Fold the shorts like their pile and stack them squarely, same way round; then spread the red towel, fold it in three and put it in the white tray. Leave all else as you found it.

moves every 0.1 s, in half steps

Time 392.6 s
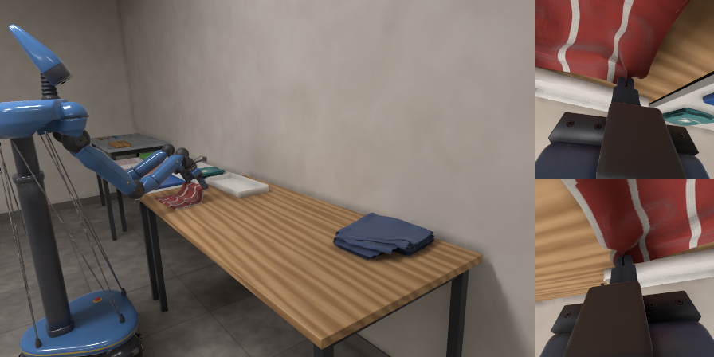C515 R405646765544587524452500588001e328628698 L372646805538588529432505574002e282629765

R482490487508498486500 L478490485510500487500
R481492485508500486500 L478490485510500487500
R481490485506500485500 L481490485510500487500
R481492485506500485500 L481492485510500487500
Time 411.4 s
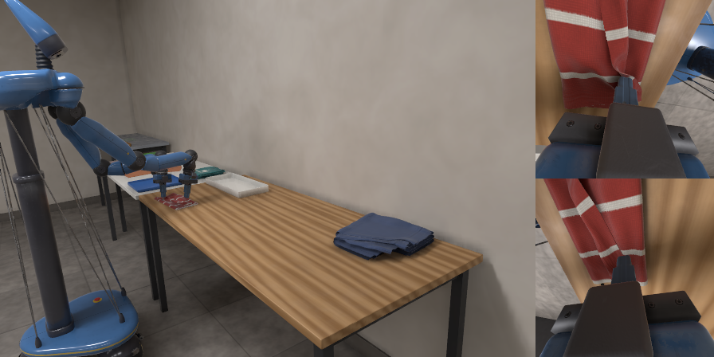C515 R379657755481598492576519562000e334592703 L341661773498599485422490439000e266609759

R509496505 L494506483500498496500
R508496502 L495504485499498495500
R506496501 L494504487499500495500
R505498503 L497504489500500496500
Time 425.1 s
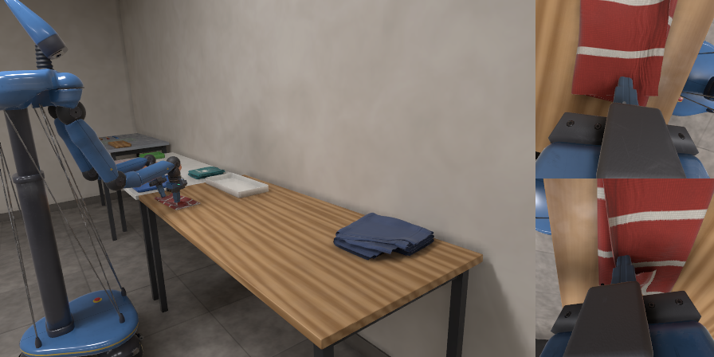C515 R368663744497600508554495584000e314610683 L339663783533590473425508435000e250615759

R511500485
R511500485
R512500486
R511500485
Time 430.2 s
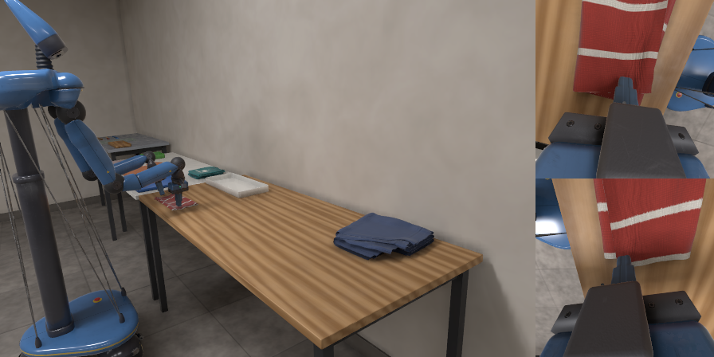C515 R373659728488598513574500567000e315612675 L338659781530592476424508435000e250615758

R488494500497504498500 L497496489504502505500
R484498500495504497500 L495498485504502505500
R480500502495504497500 L496500484504502505500
R476500505496506495500 L496502479504502505500
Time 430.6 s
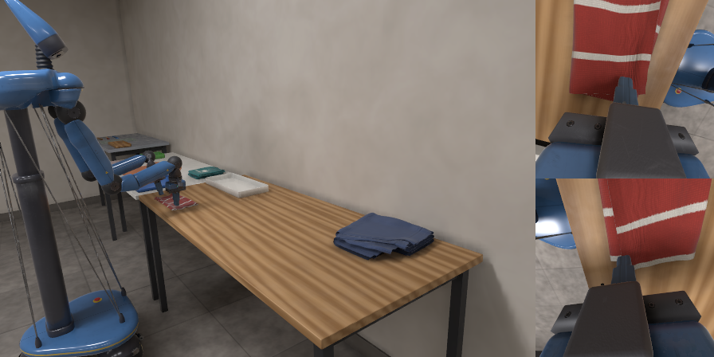C515 R371659728490599511576500564000e312613675 L337658779527594479423508436000e250615757

R475502507496506495500 L496500479506504506500
R474504506495504497500 L494500478506504506500
R478502506495504497500 L497500482504502505500
R482502503496506495500 L496500486504502505500
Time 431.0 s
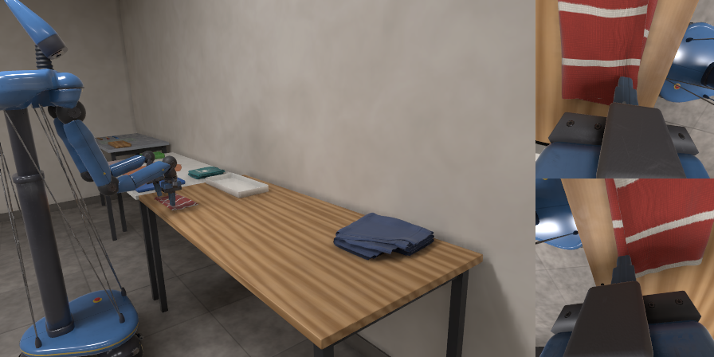C515 R365659730494600507579500561000e308614674 L336659774522596483421507439000e250615755

R486502504 L498500492
R495506501498502499500 L499502495503500502500
R497512501 L499504497
R497516501 L499504497
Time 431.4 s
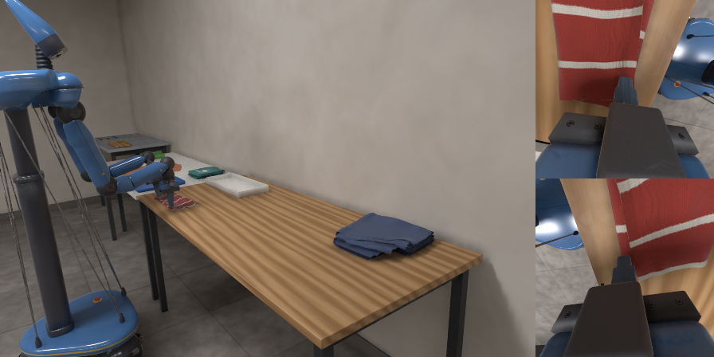C515 R363661730496600506581500559000e307614674 L336659772520597485421507439000e250615754

R500516500 L498506499
R500514500 L500506500
R498512499
R500508500 L500502500
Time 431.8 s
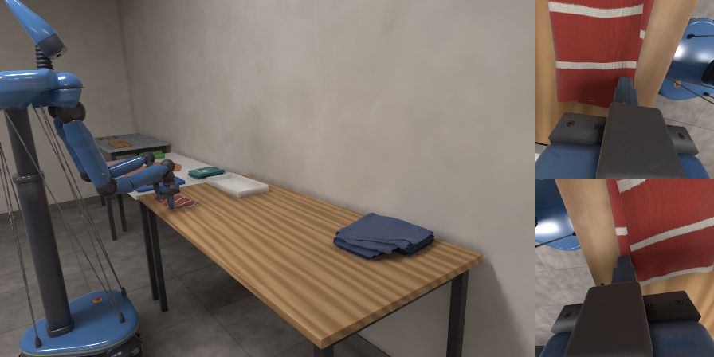C515 R363664730496600506581500559000e306615673 L336660772520597485421507439000e250615754

R500504500 L500506500
L500512500
L500512500
L500512500
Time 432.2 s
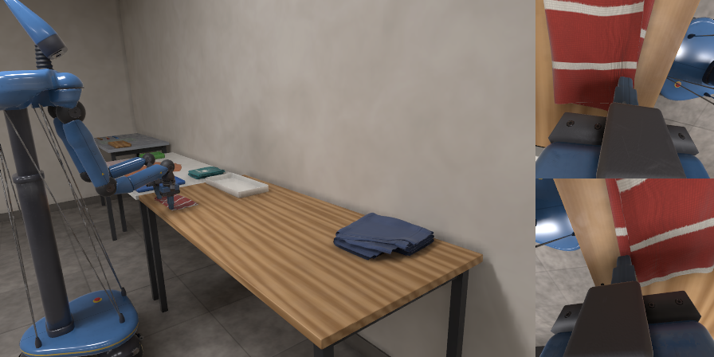C515 R363664730496600506581500559000e306615673 L336662772520597485421507439000e249615754

L499506502
L497502505
L495500509
L494500510
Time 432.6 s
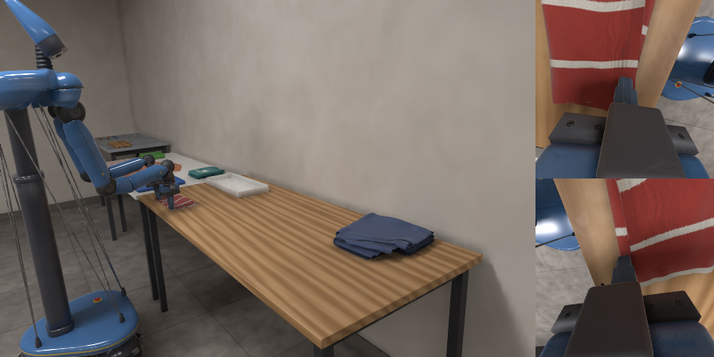C515 R363664730496600506581500559000e306615673 L335663773520597485421507439000e249615754

L495500513
L495500513
L496498511
L495498513
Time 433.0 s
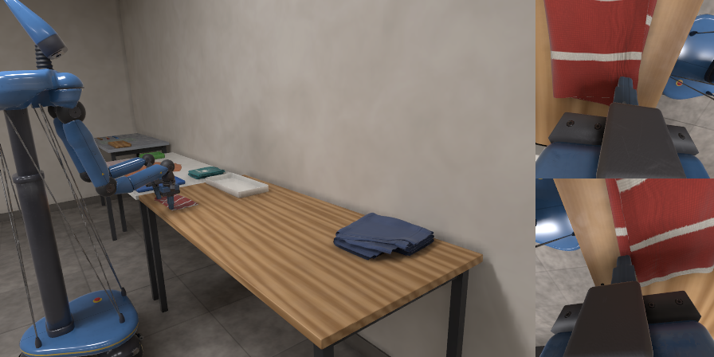C515 R363664730496600506581500559000e306615673 L334663776520597485421507439000e249615755

L495500513
L493500512
L493500512
L496500511
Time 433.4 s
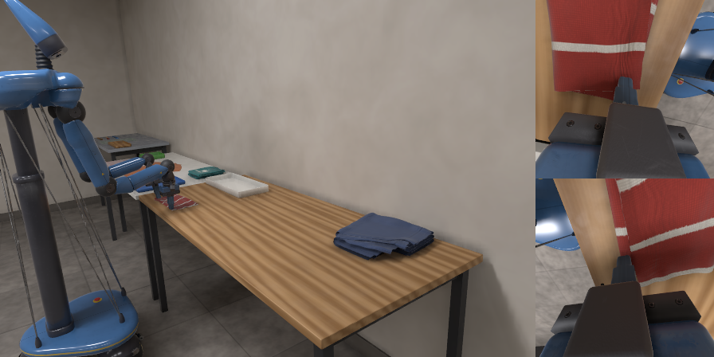C515 R363664730496600506581500559000e306615673 L333663778520597485421507439000e248615755

L497500510
L497500505
L499500502
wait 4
L502500501
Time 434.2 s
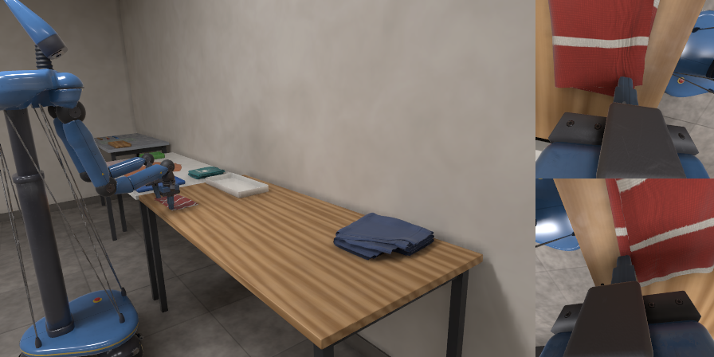C515 R363664730496600506581500559000e306615673 L332663780520597485421507439000e248615756

hold
hold
hold
L500496500
L501490498
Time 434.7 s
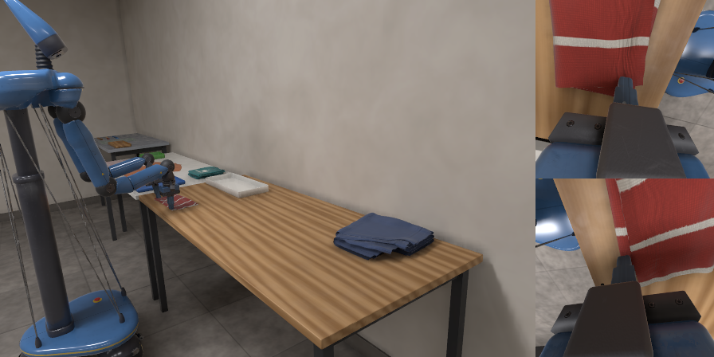C515 R363664730496600506581500559000e306615673 L332663780520597485421507439000e248615756

L502484497
L503484495
L505488491
R498504499 L509494489
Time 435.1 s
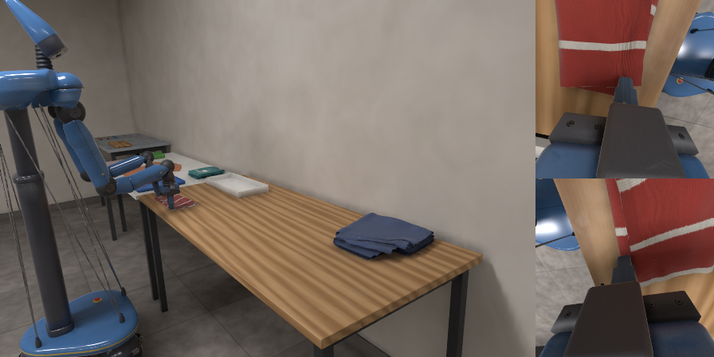C515 R363664730496600506581500559000e306615673 L333660779520597485421507439000e249615756

L510498483
L512498479
L513498477
L511500481
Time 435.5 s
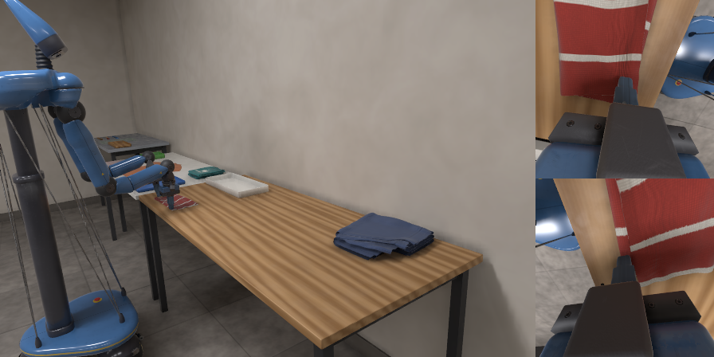C515 R363664730496600506581499559000e306615673 L335659775520597485421507439000e250615755

R497504498 L506502485
L503506490
L503512495
L501518498
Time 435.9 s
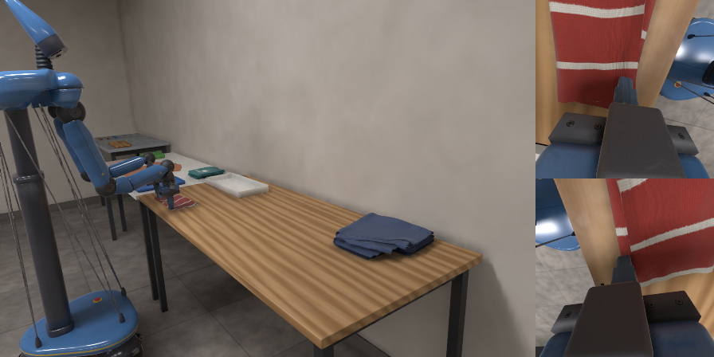C515 R363664730497600506581499559000e306615673 L336661772520597485421507439000e250615754

L501518498
L500512500
L499506502
L497502505
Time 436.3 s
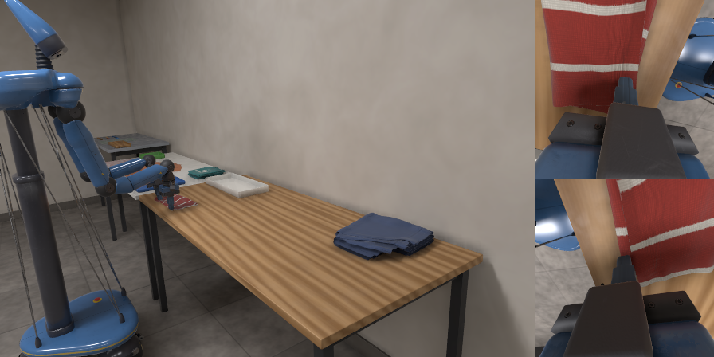C515 R363664730497600506581499559000e306615673 L336664772520597485421507439000e250615754

L495500509
L494502510
L493502512
L493500512
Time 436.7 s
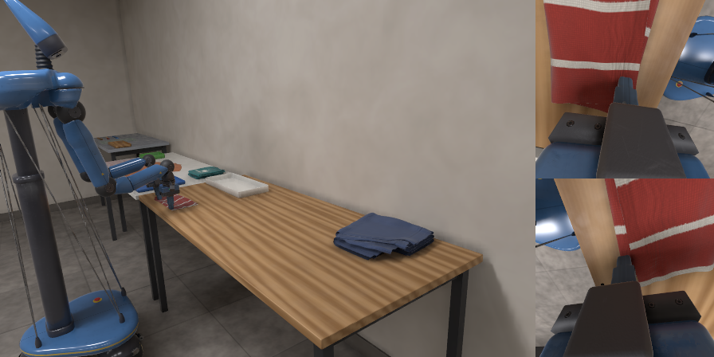C515 R363664730497600506581499559000e306615673 L335664774520597485421507439000e249615755

L495500513
L495502513
L495502513
L495500513
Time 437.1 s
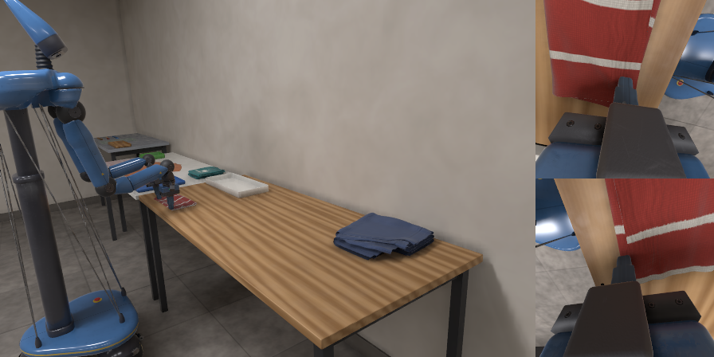C515 R362664730496600506581499559000e306615673 L334664777520597485421507439000e249615755

L495500513
L496502511
L495502509
L496502507
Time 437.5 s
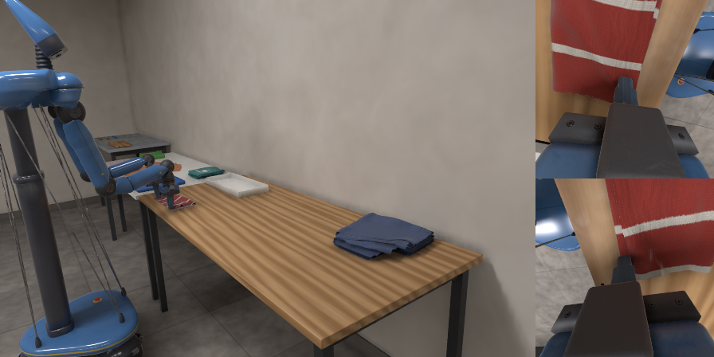C515 R362664730496600506581499559000e306615673 L333664780520597485421507439000e249615756

hold
hold
hold
hold
R498498499 L500494500
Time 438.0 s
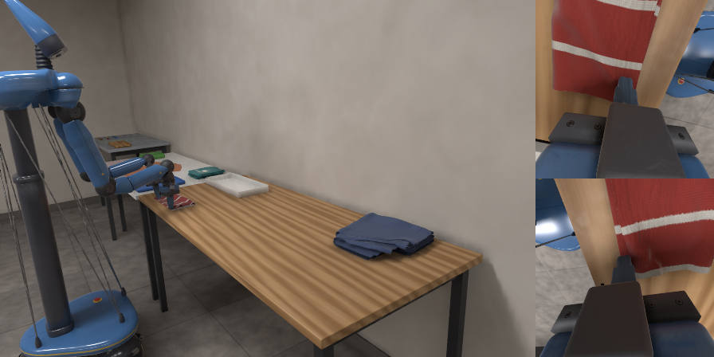C515 R362664730496600506580499559000e306615673 L332664780520597485421507439000e248615756

R498490499 L502486501
R499478502 L504476500
R499470502 L504470500
R500474504501502498500 L505474499502502501500
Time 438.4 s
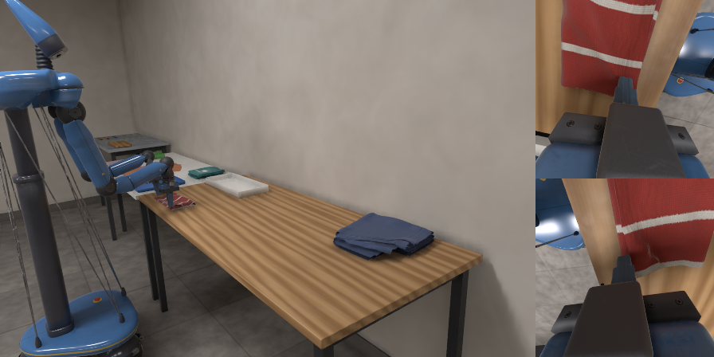C515 R362660730496600506581499559000e306615673 L333659780520597485421507439000e249615756

R500480507502502497500 L507482500506502501500
R504484514505502496500 L513488501509502501500
R507486520506504494500 L515490502511502502500
R507490527506504494500 L519492499510502503500
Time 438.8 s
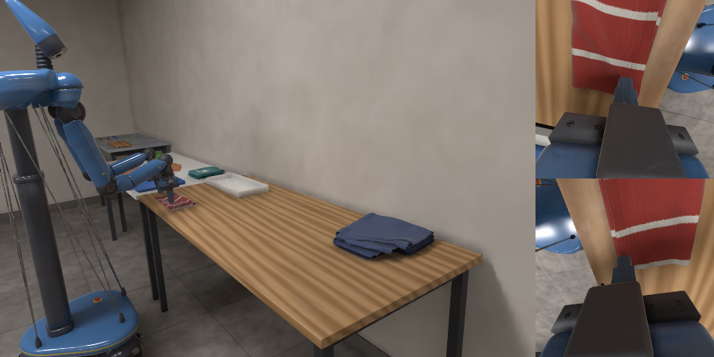C515 R363656734500600509582494557000e307614674 L336656780519598491420510441000e252614756

R509492533507504492500 L522494499510502503500
R511492536507504492500 L523494500511504502500
R510494538506504494500 L522496499511504502500
R507498532505504496500 L520498498508502502500
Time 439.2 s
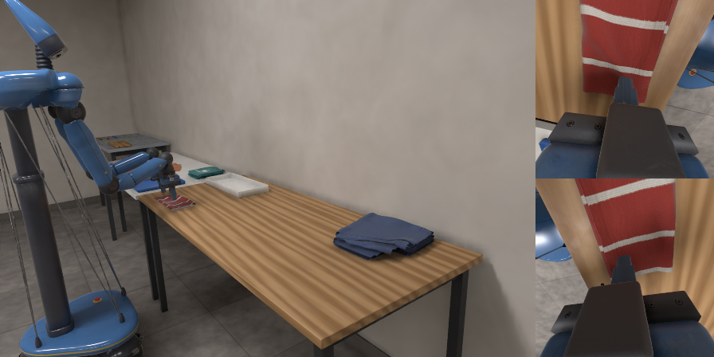C515 R365655741505599513583488554000e308614677 L341655780517599498418513444000e257613756

R505498524 L514498499506500501500
R503498511501500498500 L507500500
R501500503501500498500 L503500499
R500500500
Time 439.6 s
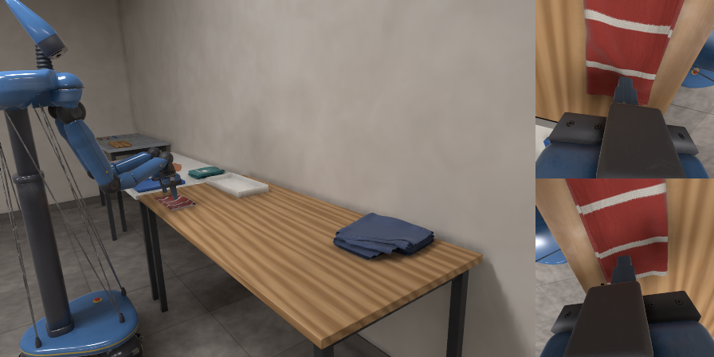C515 R366655744507599515583486553000e309613678 L343655780516599500418514444000e258613756

hold
hold
R509502501 L505502507
R517504503 L509504517499500502500
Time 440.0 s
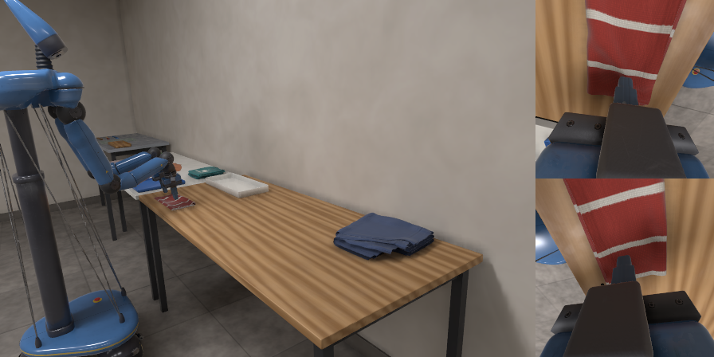C515 R367655745507599515583486553000e309613679 L343655781516599500418514444000e259612756

R525510505497500501500 L511510520
R527514506496500502500 L510516522500500504500
R519516504496500502500 L510516519500500504500
R512518503497500501500 L506518510500502504500
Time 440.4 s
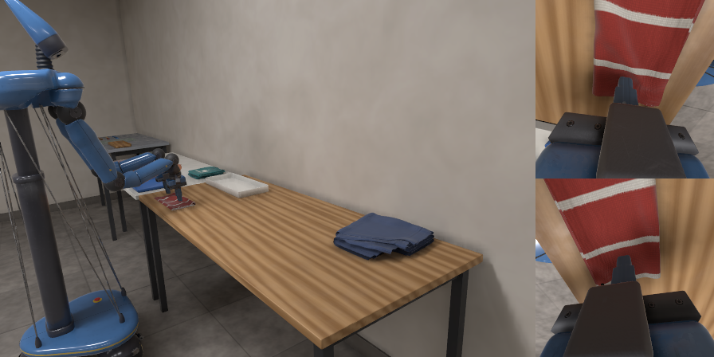C515 R372659746505599512584489554000e313611682 L346659785513599500417511445000e263611759

R504522500497500501500 L502522504
R501522498 L500524500
R500520500 L498522499
R500518500 L498518499
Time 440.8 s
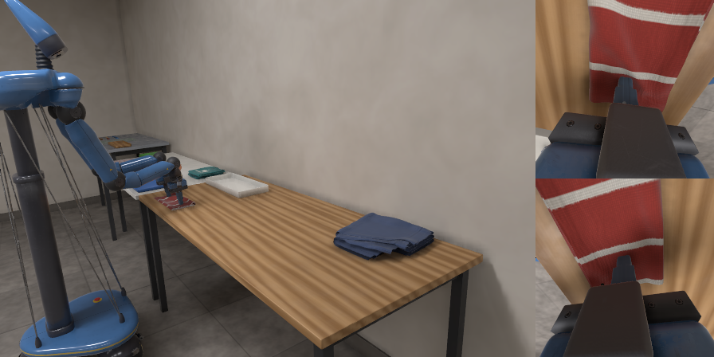C515 R373663746505599511584490554000e314611682 L346664786512599500417510445000e263610759

R495510497 L497510498
R491502495501500498500 L491502495501498498500
R484502491 L484500491
R480502486501500498500 L482500487501500498500
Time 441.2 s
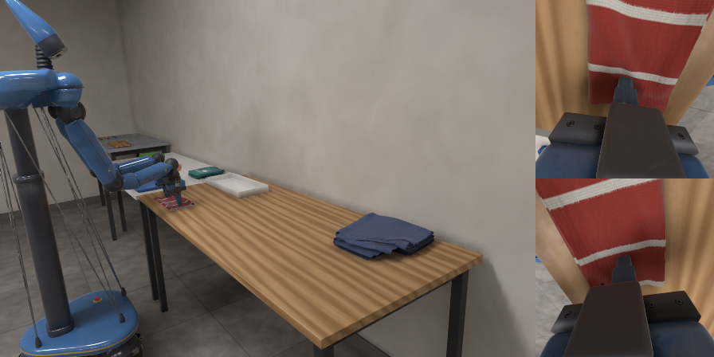C515 R370664744506599512584489554000e312612681 L344664784513599500418511444000e261611758

R478500485 L480502486
R477502484501500498500 L478500485501500498500
R476502486 L478500485501500498500
R475500483503500499500 L478500485501500498500
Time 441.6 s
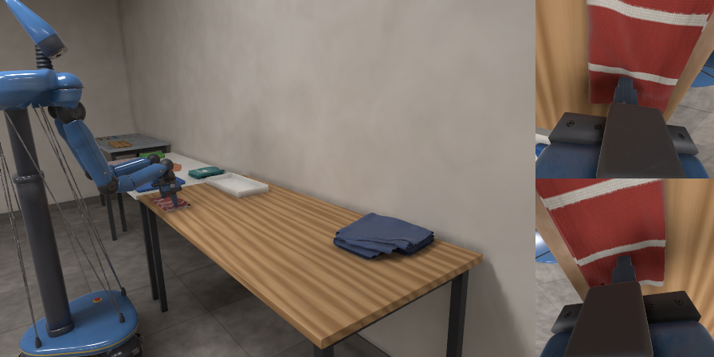C515 R366664741507599512583487554000e307614676 L340664781515599501418513445000e256613756

R475502483 L477500484501500498500
R475500483501500498500 L477500484501500498500
R475500483501500498500 L478500485501500498500
R477502484501500498500 L477500487501500498500
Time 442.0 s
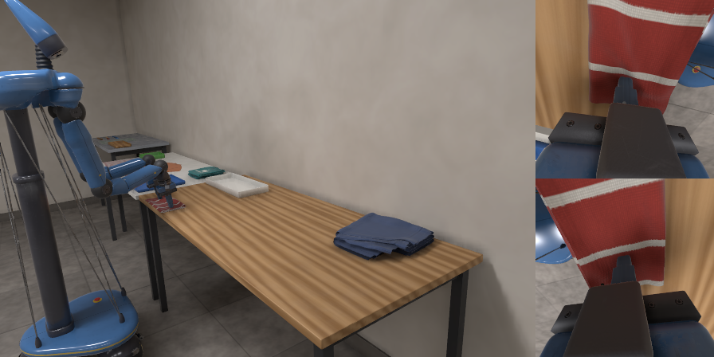C515 R360664737509599514583485554000e302616671 L334664778516599502418515445000e249615753

R476502486501500498500 L477500487501500498500
R476500486501500498500 L478500485501500498500
R478500485 L480500486501500498500
R480502486501502498500 L484500488501500498500
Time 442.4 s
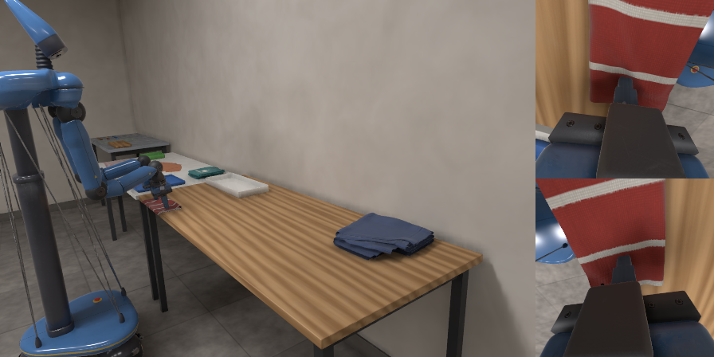C515 R355664734510598515583483553000e297617667 L329664775518598503418517445000e244617751

R485502489 L486502492
R490500494 L490500494
R495502497
hold
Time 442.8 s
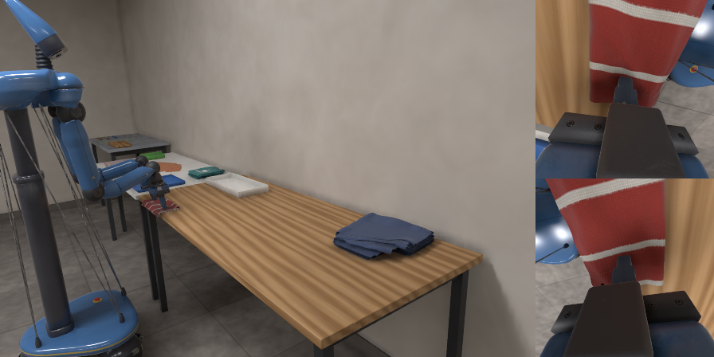C515 R353664733511598515583483553000e295617664 L328664774518598503418517445000e241617750

hold
hold
hold
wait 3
R498488499502498497500 L499488497502500497500
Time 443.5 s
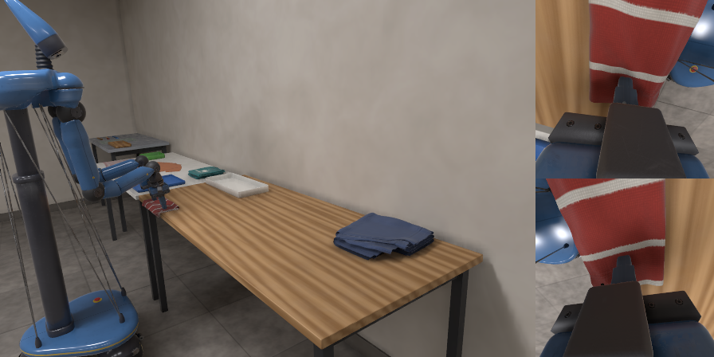C515 R353664733511598515583482553000e295617664 L328664774518598503418517445000e241617750

R498474499506498494500 L499474497504502493500
R496460500508496491500 L498460496506502490500
R494452499507496488500 L494452494508504486500
R492456498510496483500 L492456493512504484500
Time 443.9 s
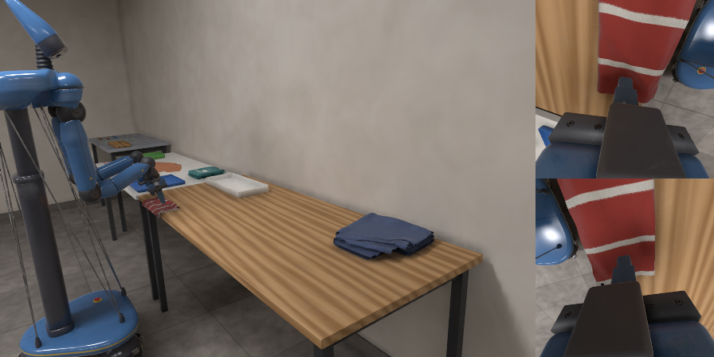C515 R352656733517596520580474554000e292618661 L327656773526596507419525448000e237618749

R493464496514496480540 L492462493514504480540
R491468495515496478540 L491468492515504478540
R489472496514496476540 L489472491516504477540
R488476493515496474540 L488476489516504477540
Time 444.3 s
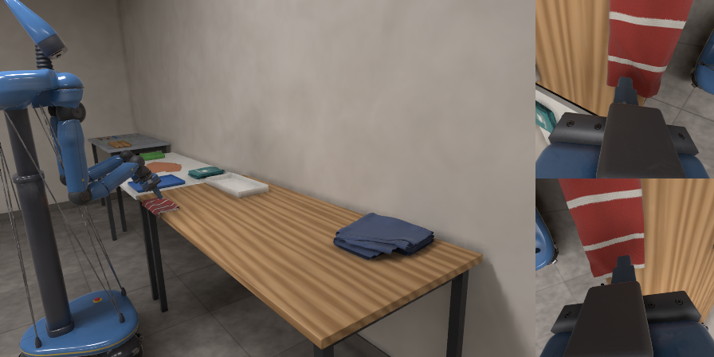C515 R350649732532590531573456553000e285618652 L325649771541590517423544454000e225618746

R486476492517496475540 L487478490517504478540
R486478492516496477540 L487478490518504476540
R486482492514496476540 L486480488517504475540
R486484492515496474529 L485484489516504477540
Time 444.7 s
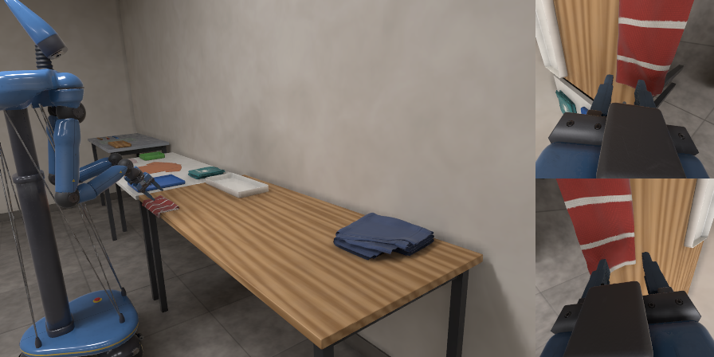C515 R347643730549576543559435548062e278615639 L322643768559576528433565465045e211616745

R486484492515496474500 L487486490516504477532
R487486490516496477500 L487486490515506474500
R487488490519494479500 L485486489513506473500
R486488492519494479500 L485486489512506475500
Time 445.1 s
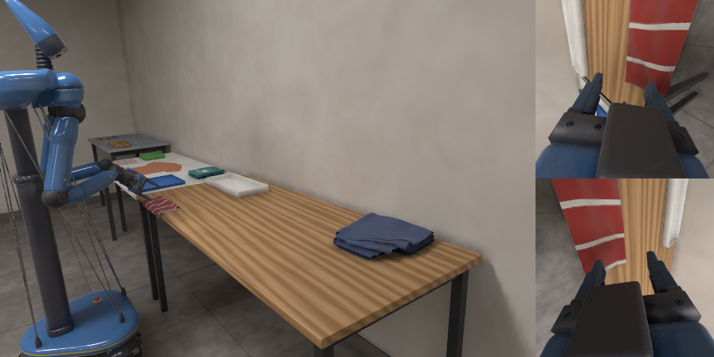C515 R344640728559560554544420540070e273611626 L319640766573560533446580475070e197612747

R484488491519494479500 L485488489510506474500
R485488489521494480500 L485488489510504474500
R485488489521494480500 L484488491510504474500
R486488492518494480500 L486490492510506474500
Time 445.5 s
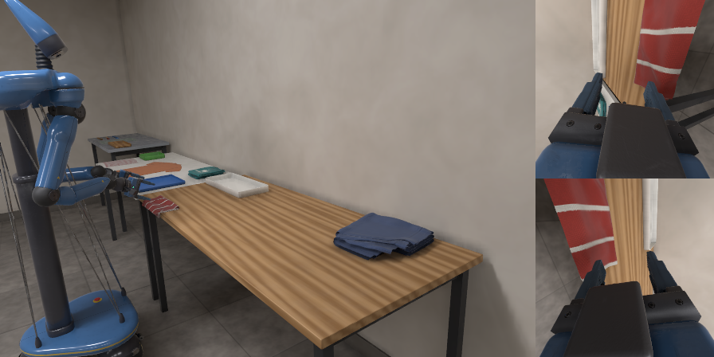C515 R340638725565541565529409528070e270606616 L315638764585541534462591484070e187607750

R486490492517496482500 L486490492509506475500
R489492491516496484500 L488492493509504480500
R491494492514496487500 L490494494507504483500
R491494495510498490500 L491496495505504487500
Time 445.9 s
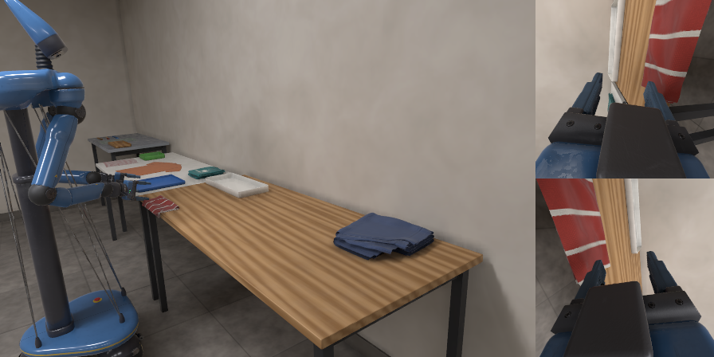C515 R338636724566526571518403518070e270603610 L312636762591526532476597491070e182604753

R493496496507498492500 L493496496503502490500
hold
hold
hold
R500504500 L502504501
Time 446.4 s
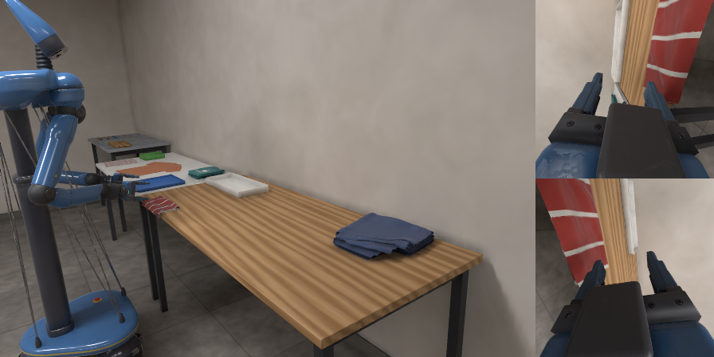C515 R337636723566523572516403516070e270602609 L312636762592523532478597492070e181604754

R500514500e499514502 L500514500e500514500
R500528500e497530501 L500526500e500530500
R500540500e500540500 L500540500e500540500
R500550500e501542503 L500550500e503542499
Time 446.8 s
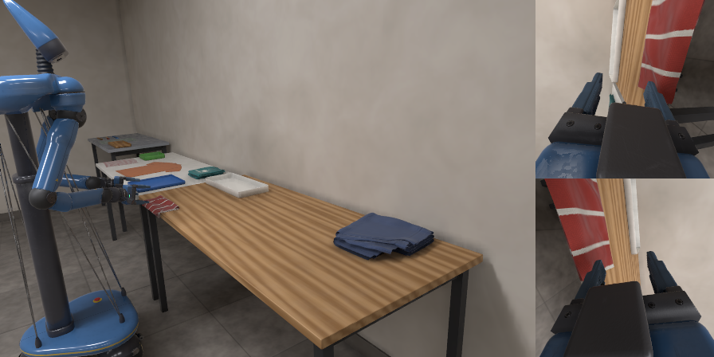C515 R337642723566523572516403517070e270608609 L312642762592523532478597492070e181609754

R500548500e501542503 L500548500e501540498
R500540500e500540500 L500542500e500540500
R500540500e500540500 L500540500e500540500
R500540500e500540500 L500538500e500540500
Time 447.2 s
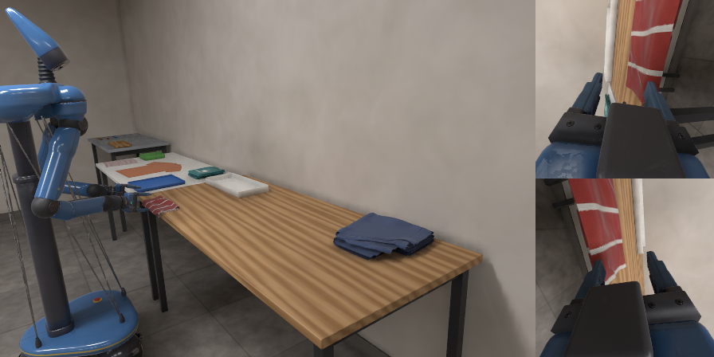C515 R337652723566523572516403516070e271617610 L312652762592523532478597492070e181618754

R500538500e500540500 L500538500e500540500
R500538500e498540499 L500538500e498540499
R500540500e498540499 L498540499e500540500
R500536500e498540499 L498538499e497540501
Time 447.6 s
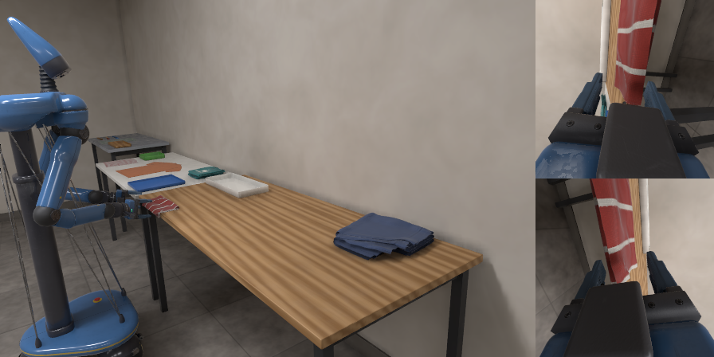C515 R337660723566523572516403516070e271626610 L312660762592523532478597492070e181627754

R500526500e499538497 L500526500e497538501
L500510500
hold
hold
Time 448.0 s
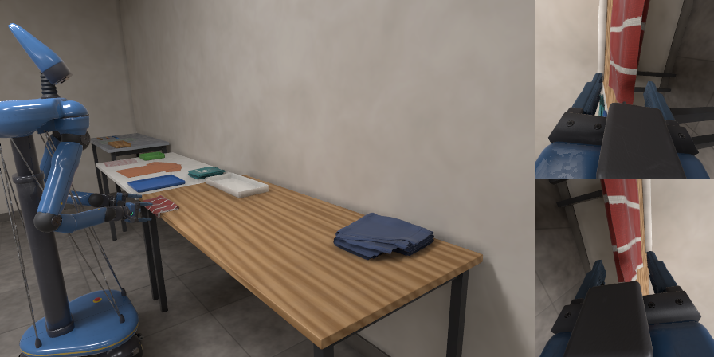C515 R337664723566523571516403516070e270631609 L312664762592523532478597492070e181632754

R500502500
hold
hold
R502500501 L502502501
R503502502500502500500 L503502502500498500500
